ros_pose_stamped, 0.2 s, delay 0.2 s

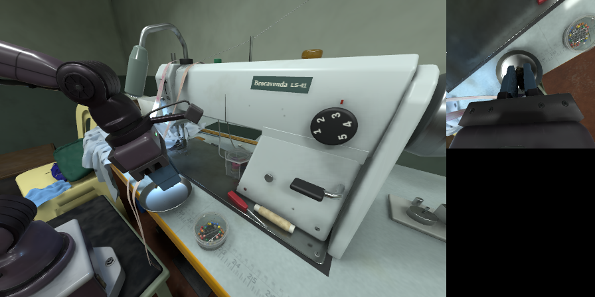R 244 -186 54, 33 -15 -93, -43 -90 0, 14. Camera 139 -420 236, 67 59 -46, 66 -75 0
pose: {position: {x: 0.2440, y: -0.1857, z: 0.0538}, orientation: {x: 0.959, y: -0.214, z: 0.180, w: 0.040}}
gripper: {position: 0.0143}

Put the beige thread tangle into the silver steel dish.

pose: {position: {x: 0.2446, y: -0.1811, z: 0.0517}, orientation: {x: 0.960, y: -0.212, z: 0.178, w: 0.039}}
gripper: {position: 0.0141}
